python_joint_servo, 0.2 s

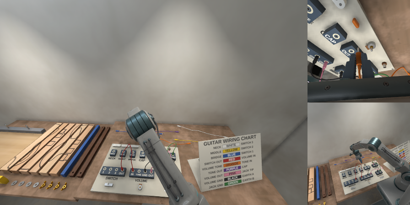R joints -46 53 -25 80 10 76 137, 517 230 103, -31 -35 -88, 88 -46 -12, 10. Torso joints 586. Base. Camera 13 156 769, 85 5 -53, 6 -100 0
arm.servo_j([-0.795, 0.930, -0.440, 1.391, 0.166, 1.335, 2.385])
arm.gripper.move(0.010)
torso.move(0.586)
base.move(0.000, 0.000, 0.000)

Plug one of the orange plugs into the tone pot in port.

arm.servo_j([-0.862, 0.974, -0.493, 1.410, 0.104, 1.378, 2.482])
arm.gripper.move(0.000)
